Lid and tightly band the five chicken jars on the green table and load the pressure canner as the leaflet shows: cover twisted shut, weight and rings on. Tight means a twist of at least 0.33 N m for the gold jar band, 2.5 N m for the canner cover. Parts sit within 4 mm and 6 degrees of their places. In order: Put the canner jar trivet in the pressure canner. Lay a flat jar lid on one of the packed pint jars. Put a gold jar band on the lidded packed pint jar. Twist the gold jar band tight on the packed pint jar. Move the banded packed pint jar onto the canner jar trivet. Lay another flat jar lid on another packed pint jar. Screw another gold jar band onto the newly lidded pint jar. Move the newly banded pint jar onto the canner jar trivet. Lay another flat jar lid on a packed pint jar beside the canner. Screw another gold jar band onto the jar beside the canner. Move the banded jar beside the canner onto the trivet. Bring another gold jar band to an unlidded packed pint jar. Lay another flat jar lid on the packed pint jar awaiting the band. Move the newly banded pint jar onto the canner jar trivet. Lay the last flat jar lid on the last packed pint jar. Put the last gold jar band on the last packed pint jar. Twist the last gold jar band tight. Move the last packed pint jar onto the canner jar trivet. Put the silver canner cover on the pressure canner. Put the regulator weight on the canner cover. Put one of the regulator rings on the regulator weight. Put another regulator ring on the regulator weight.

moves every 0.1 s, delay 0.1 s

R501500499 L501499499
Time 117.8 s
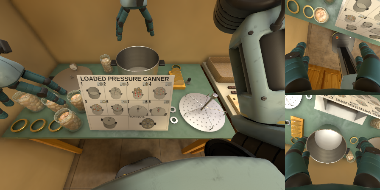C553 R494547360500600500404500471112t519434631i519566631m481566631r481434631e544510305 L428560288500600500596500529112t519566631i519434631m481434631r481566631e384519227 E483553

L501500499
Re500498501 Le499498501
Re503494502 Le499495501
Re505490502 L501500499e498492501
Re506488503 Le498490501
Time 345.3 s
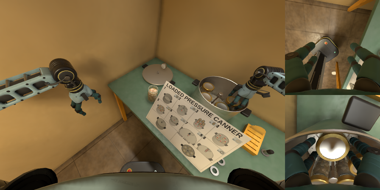C553 R642636338500600500450500413076t518454631i519546631m481546631r481454631e619560267 L434615319500600500566500576076t518547631i519454631m481454631r481546631e379558265 E500553

Ri500499500
hold
R499499499
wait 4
R500499499
hold
hold
hold
R500490499 L507497498
R500479499500499500500t500498500i500502500m500502500r500498500 L517494497
R500463498500495500500 L534491496
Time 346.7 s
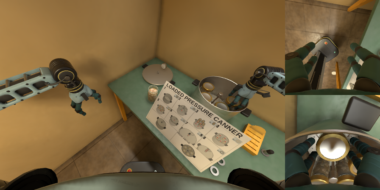C553 R642634338500600500450500413077t518454631i519546631m481546631r481454631e620559267 L436615319500600500566500576076t518547631i519454631m481454631r481546631e380558266 E500553

R500454496500488500500 L549491495
R500456493500475500500e506484490 L559496494e527503541
R501466490499463500500 L560503493
R501480488499453500500 L549507494
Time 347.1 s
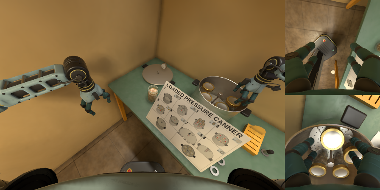C553 R642621337500600501467501406079t518452631i519548631m481548631r481453631e622554262 L452613317500600500565500576076t518547631i519454631m481454631r481546631e388560279 E500553

R501489487499448500500 L535508495
R500495487500445500500 L519505497
R500496487500444500500
R500497487500444500500
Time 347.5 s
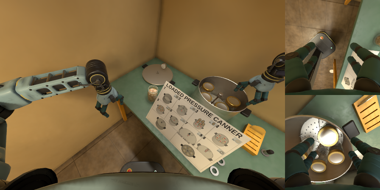C553 R643617332500600500528500404080t518452631i519548631m481548631r481452631e623553257 L463615316500600500566500576076t518547631i519454631m481454631r481546631e393562285 E500553

R501498487500445500500
R501499487500447500500 L499500499
R501499488500450500500
R500499490499460500500
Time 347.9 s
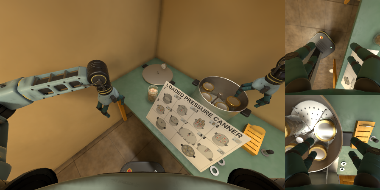C553 R644617328500600501581500441080t518452631i519548631m481548631r481452631e625554253 L464616316500600500566500576076t518547631i519454631m481454631r481546631e394562285 E500553

R500499493499471500500
R499499496500484500500
hold
R499498498500498500500
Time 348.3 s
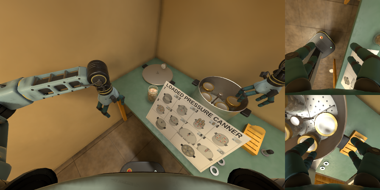C553 R644617327500600500596500471080t518452631i519548631m481548631r481452631e625554252 L464616316500600500566500576076t518547631i519454631m481454631r481546631e394562285 E500553

hold
hold
R499499499
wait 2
L497500499
hold
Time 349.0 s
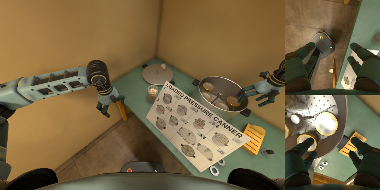C553 R644617326500600500596500472080t518452631i519548631m481548631r481452631e625554252 L464616316500600500566500576076t518547631i519454631m481454631r481546631e394562285 E500553

hold
hold
hold
B502501497
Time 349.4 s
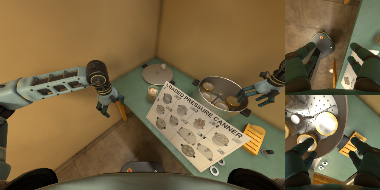C553 R644617326500600500596500472080t518452631i519548631m481548631r481452631e625554252 L463616316500600500566500576076t518547631i519454631m481454631r481546631e393562284 E500553

B508503489
B518507476
B529510462
B538513450
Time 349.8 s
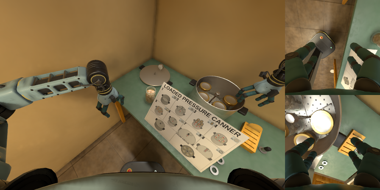C552 R644617327500600500596500471080t518452631i519548631m481548631r481452631e625554254 L463616317500600500566500576076t518547631i519454631m481454631r481546631e393562282 E500553

B545515441
B550517434
B553517430
B554517429
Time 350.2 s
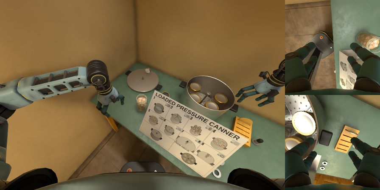C553 R644617327500600500596500471080t518452631i519548631m481548631r481452631e626554252 L463616316500600500566500576076t518547631i519454631m481454631r481546631e394562285 E500553

B553517430
B550516434
B545515441
B538513450
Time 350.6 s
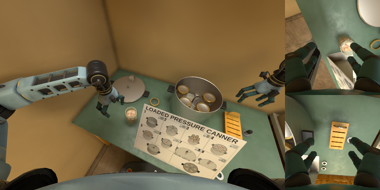C553 R644617326500600500596500471080t518452631i519548631m481548631r481452631e626554251 L463616316500600500566500576076t518547631i519454631m481454631r481546631e394562284 E500553

B529510461
B519507475
B508503489
hold
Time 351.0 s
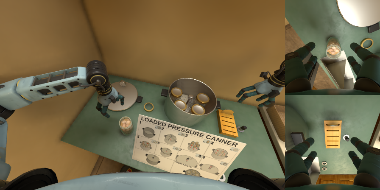C553 R644617325500600500596500472080t518452631i519548631m481548631r481452631e626554250 L463616315500600500566500576076t518547631i519454631m481454631r481546631e393561283 E500553

hold
hold
hold
hold
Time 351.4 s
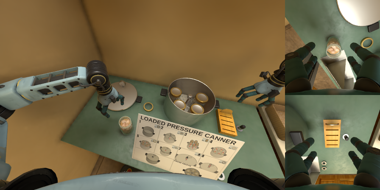C553 R644617327500600500596500471080t518452631i519548631m481548631r481452631e625554252 L463616316500600500566500576076t518547631i519454631m481454631r481546631e393562285 E500553

hold
hold
hold
hold
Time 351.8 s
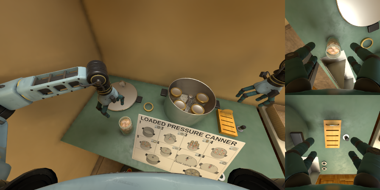C553 R644617326500600500596500471080t518452631i519548631m481548631r481452631e625554252 L463616316500600500566500576076t518547631i519454631m481454631r481546631e393562285 E500553

hold
R499507500
R499517499
R500534500
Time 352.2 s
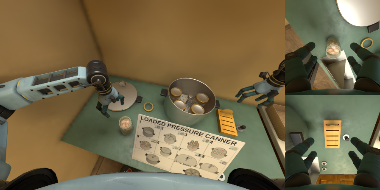C553 R644620326500600500596500471080t518452631i519548631m481548631r481452631e625554252 L463616316500600500566500576076t518547631i519454631m481454631r481546631e393562285 E500553

R500549500
R500559501
R499560501501501500500
R499549500
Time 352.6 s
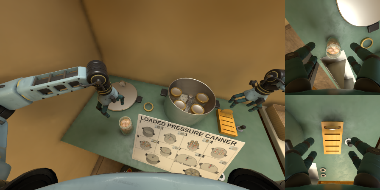C553 R644640327500600499596500471080t518452631i519548631m481548631r481452631e623559257 L463616316500600500566500576076t518547631i519454631m481454631r481546631e393562284 E500553

R499535499
R500519499501500499500
hold
hold
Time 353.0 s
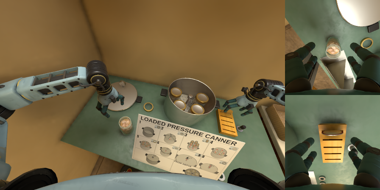C553 R644647327500600500596500471080t518452631i519548631m481548631r481452631e622562260 L463616316500600500566500576076t518547631i519454631m481454631r481546631e393562284 E500553

hold
hold
R499503500
R499509500
R499519500
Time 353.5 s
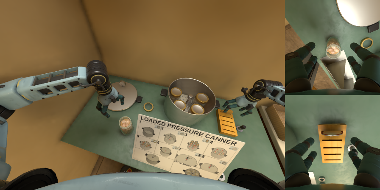C553 R644648327500600500596500471080t518452631i519548631m481548631r481452631e622562261 L463616316500600500566500576076t518547631i519454631m481454631r481546631e393562285 E500553

R499526500
R499529500
R499526499
R499519499
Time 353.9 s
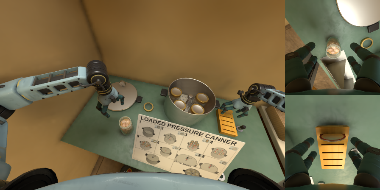C553 R644658328500600500596500471080t518452631i519548631m481548631r481452631e619567265 L463616316500600500566500576076t518547631i519454631m481454631r481546631e393562284 E500553

R499511499
R500505499
R499501499
hold
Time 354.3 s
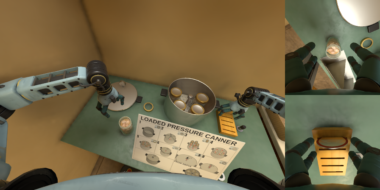C553 R644661328500600500596500471080t518452631i519548631m481548631r481452631e618569266 L463616316500600500566500576076t518547631i519454631m481454631r481546631e393562284 E500553

Rt500506500i500494500m500494500r500506500
Rt500511500m500489500r500510500
Rt500505500m500494500r500505500
Rt500505500i500495500m500495500r500505500
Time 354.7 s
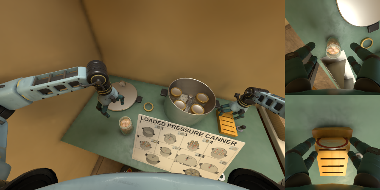C553 R644661328500600500596500471068t518460631i519543631m481541631r481458631e618569266 L463616316500600500566500576076t518547631i519454631m481454631r481546631e393562284 E500553

Rt500503500i500495500m500497500r500504500
Rt500501500i500498500m500498500r500502500
Rt500501500i500497500m500497500r500502500
hold
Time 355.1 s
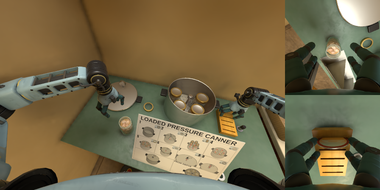C553 R644661328500600500596500471065t518461631i519542631m481536631r481463631e618569266 L463616316500600500566500576076t518547631i519454631m481454631r481546631e393562284 E500553

Rt500503500i500496500m500497500r500502500
Rr500502500
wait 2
R499493499
R499487499
R499479499
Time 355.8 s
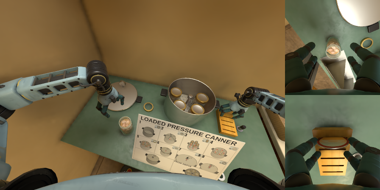C553 R644660328500600500596500471065t518461631i519542631m481536631r481463631e619568265 L463616316500600500566500576076t518547631i519454631m481454631r481546631e393562284 E500553

R499472499
R495467498
R491462497
R481455496
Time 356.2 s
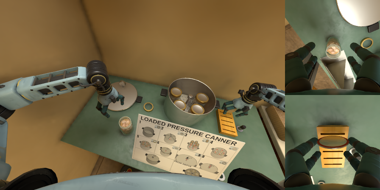C553 R642648327501600501596500471065t518461631i519542631m481535631r481464631e622563260 L463616316500600500566500576076t518547631i519454631m481454631r481546631e393562284 E500553

R472448495
R463442494
R457439493
R450442491
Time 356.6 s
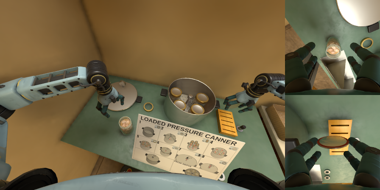C553 R632631326501600501596499471065t518461631i519542631m481535631r481464631e625557251 L463616316500600500566500576076t518547631i519454631m481454631r481546631e393562285 E500553

R444447490
R437456489
R432464488
R428474488
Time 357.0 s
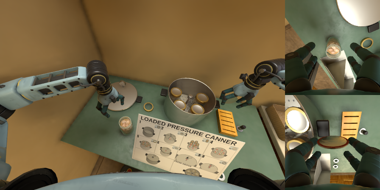C553 R609613323501600501596499471065t518461631i519542631m481535631r481464631e626554247 L463616316500600500566500576076t518547631i519454631m481454631r481546631e393562285 E500553

R425483488e497495515 Le499500500
R423491487
R423495486
R425498486
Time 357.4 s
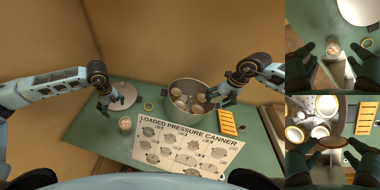C553 R586610319501600501596499471065t518461631i519542631m481535631r481464631e625553253 L463616316500600500566500576076t518547631i519454631m481454631r481546631e393562285 E500553

R430499488
R443499490
R459499492
R477500495
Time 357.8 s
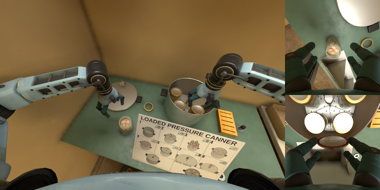C553 R565610316501600500596499471065t518461631i519542631m481535631r481464631e622553263 L463616316500600500566500576076t518547631i519454631m481454631r481546631e394562284 E500553

R490500497
hold
hold
hold
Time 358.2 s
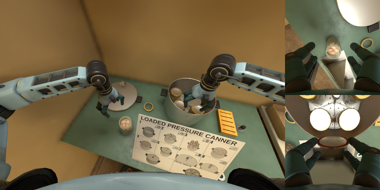C553 R564610316500600500596500471065t518461631i519542631m481535631r481464631e621553265 L463616316500600500566500576076t518547631i519454631m481454631r481546631e394562285 E500553

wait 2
B500499505
B499495518
B497489536
B496485551
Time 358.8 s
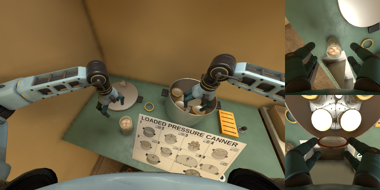C553 R564610316500600500596500471065t518461631i519542631m481535631r481464631e621553264 L464616316500600500566500576076t518547631i519454631m481454631r481546631e394562284 E500553

B496483559
B496482560
B496484554
B497488541
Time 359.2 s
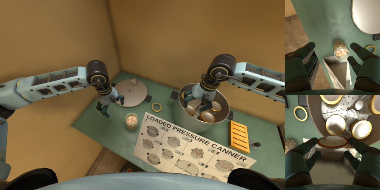C553 R564610316500600500596500471065t518461631i519542631m481535631r481464631e620553267 L463616316500600500566500576076t518547631i519454631m481454631r481546631e393562283 E500553

B499494523
hold
hold
hold
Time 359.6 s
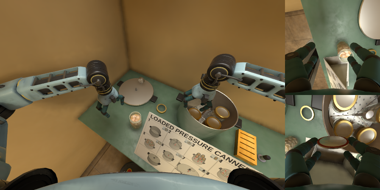C553 R564610316500600500596500471065t518461631i519542631m481535631r481464631e620553265 L463616316500600500566500576076t518547631i519454631m481454631r481546631e393562285 E500553

hold
hold
hold
hold
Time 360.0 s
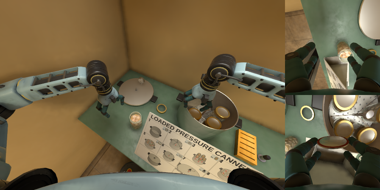C553 R564610316500600500596500471065t518461631i519542631m481535631r481464631e621553265 L463616316500600500566500576076t518547631i519454631m481454631r481546631e393562285 E500553

hold
R494494498 L492497500
R486488496500501500500 L482494500
R469481494500503500500 L464491502
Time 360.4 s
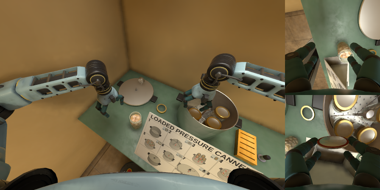C553 R562609316500600500595500470065t518461631i519542631m481535631r481464631e620553266 L461615316500600500566500576076t518547631i519454631m481454631r481546631e392561283 E500553

R453476491500505500500 L449491503
R438473490500506500500 L439497504
R430472488500506500500 L438503504
R426472487500507500500e453484549 L449507503
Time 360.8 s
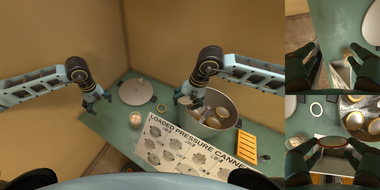C553 R540599313501600500593499463065t518461631i519542631m481535631r481464631e612550279 L440614319501600500566499576076t518547631i519454631m481454631r481546631e382559271 E500553

R425472487500507501500e446481546 L464507502
R425473486500507501500 L481505500
R426476486500507501500
R426483486500507501500 L499500499
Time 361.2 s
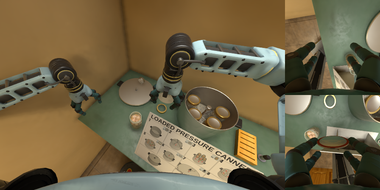C553 R518591309501600500590499456065t518461631i519542631m481535631r481464631e592543294 L434615319501600500566500576076t518547631i519454631m481454631r481546631e379558265 E500553

R428495487500507501500
R433514488500507501500
R440533489500506501500
R452551491500505501500
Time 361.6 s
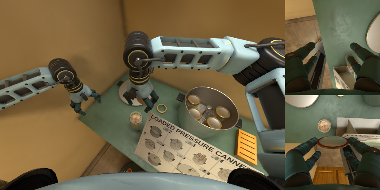C553 R494593305502600500586498449065t518461631i519542631m481535631r481464631e569542302 L434616319500600500566500576076t518547631i519454631m481454631r481546631e380558265 E500553

R465563493
R479569496501502502500
R490569497
R497557498
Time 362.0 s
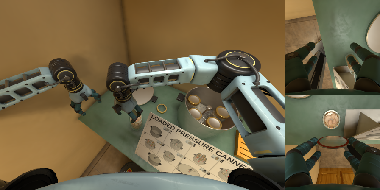C553 R484618304501600499584498446065t518461631i519542631m481535631r481464631e559552303 L434615319500600500566500576076t518547631i519454631m481454631r481546631e380558265 E500553

R501541499
R502523500
R502511500
hold
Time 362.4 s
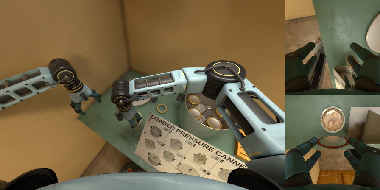C553 R484626304501600500584499446065t518461631i519542631m481535631r481464631e559557303 L434615319500600500566500576076t518547631i519454631m481454631r481546631e380558265 E500553

hold
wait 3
L502499499
R502500499 L503499499
hold
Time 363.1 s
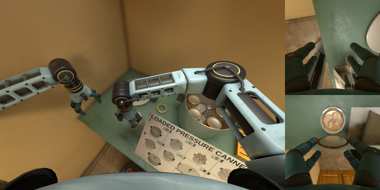C553 R484627304500600500584500446065t518461631i519542631m481535631r481464631e559558303 L434615319500600500566500576076t518547631i519454631m481454631r481546631e380558265 E500553

hold
hold
R502499501495500503500
R504499503489500507500
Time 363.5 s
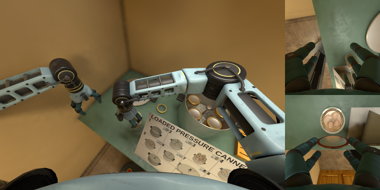C553 R484627304500600499584500447065t518461631i519542631m481535631r481464631e560558303 L434615319500600500566500576076t518547631i519454631m481454631r481546631e380558265 E500553

R506500506481500513500
R508501508474500517500
R508501510470501519500
R508502511469501520500
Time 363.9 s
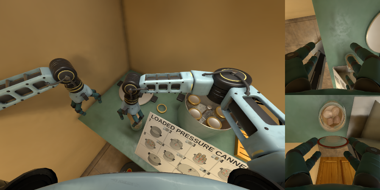C553 R485627306480592467584499446065t518461631i519542631m481535631r481464631e568565301 L434615319500600500566500576076t518547631i519454631m481454631r481546631e380558265 E500553

R508503512469500520500
R509505512469500520500
R509507511469500520500
R509508511471501519500
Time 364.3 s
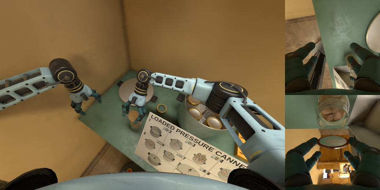C553 R488628310461567437585499447065t518461631i519542631m481535631r481464631e570577298 L434615319500600500566500576076t518547631i519454631m481454631r481546631e380558265 E500553

R507510509478501515500
R506512506486500509500
R504512504493500505500
R504512503
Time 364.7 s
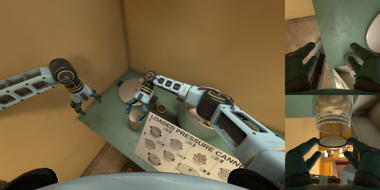C553 R489632313453550427584500446065t518461631i519542631m481535631r481464631e563583296 L434615319500600500566500576076t518547631i519454631m481454631r481546631e380558265 E500553

R503511502
R504510502
R502508501
R502506500t500502500
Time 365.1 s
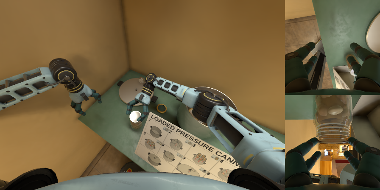C553 R490635313453550427584500446065t518461631i519542631m481535631r481464631e560584296 L434615319500600500566500576076t518547631i519454631m481454631r481546631e380558265 E500553

Rt500501500i500499500
Rt500499500i500501500m500501500r500499500
Rt500497500i500504500m500504500r500496500
Rt500495500i500506500m500506500r500494500
